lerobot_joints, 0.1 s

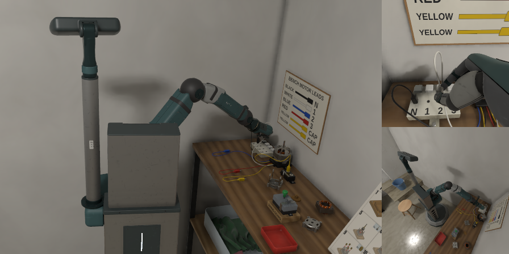R joints 63 36 89 3 55, 422 -622 101, 63 -14 -77, -23 -97 -1, 1, tips 16 36 123, 16 59 125, 7 45 63. Torso joints 510. Base. Camera -1341 75 943, 90 -17 -40, -15 -99 7
{"j1.pos": 62.7, "j2.pos": 35.7, "j3.pos": 89.4, "j4.pos": 3.1, "j5.pos": 54.9, "grip.pos": 1, "thumb_x.pos": 16.2, "thumb_y.pos": 35.9, "thumb_z.pos": 123.2, "index_x.pos": 15.9, "index_y.pos": 58.6, "index_z.pos": 124.6, "middle_x.pos": 6.8, "middle_y.pos": 44.7, "middle_z.pos": 62.7, "t1.pos": 509.7, "forward.pos": 0.0, "left.pos": 0.0, "turn_left.pos": 0.0}

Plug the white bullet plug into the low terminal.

{"j1.pos": 61.4, "j2.pos": 40.9, "j3.pos": 84.7, "j4.pos": 2.4, "j5.pos": 55.9, "grip.pos": 0, "thumb_x.pos": 16.2, "thumb_y.pos": 42.9, "thumb_z.pos": 121.2, "index_x.pos": 16.9, "index_y.pos": 51.9, "index_z.pos": 122.3, "middle_x.pos": 6.7, "middle_y.pos": 44.2, "middle_z.pos": 63.5, "t1.pos": 509.7, "forward.pos": 0.0, "left.pos": 0.0, "turn_left.pos": 0.0}
